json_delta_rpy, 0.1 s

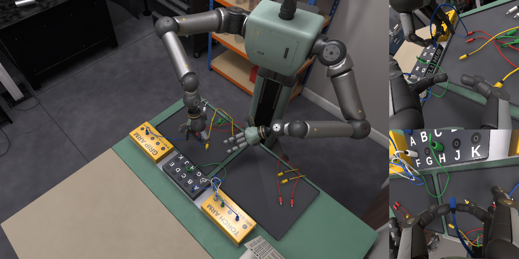R 579 -122 122, 18 29 -94, -28 -90 -33, 8, tips 0 -15 129, 23 77 145, 0 10 131, -23 78 145. L 495 -6 119, 37 -77 -52, -85 -5 -53, 23, tips 0 21 129, 23 -102 129, 0 -19 130, -23 -103 129. Base. Camera 1237 267 1271, -50 -32 -81, -52 85 -1

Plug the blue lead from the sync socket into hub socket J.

{"right": {"position": {"x": 11.0, "y": -2.4, "z": 2.9}, "rotation": {"roll": 0.7, "pitch": 3.3, "yaw": -7.7}, "grip": 0.00}}
